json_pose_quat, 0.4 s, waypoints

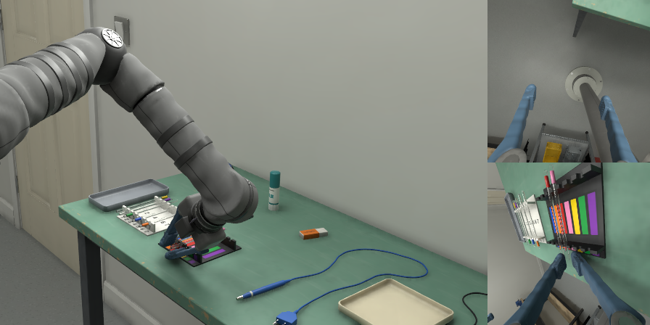R 498 -348 25, 38 61 -69, -36 -59 -72, 11. L 412 94 236, 0 0 -100, -46 -89 0, 124. Camera -591 -813 645, 90 26 -34, 29 -96 3
{"right": {"position": [0.498, -0.348, 0.025], "rotation": [0.377, -0.885, 0.251, -0.107], "gripper": 0.011}, "left": {"position": [0.412, 0.094, 0.236], "rotation": [0.000, 0.971, -0.237, 0.000], "gripper": 0.124}}

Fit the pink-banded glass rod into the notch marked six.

{"right": {"gripper": 0.006}}
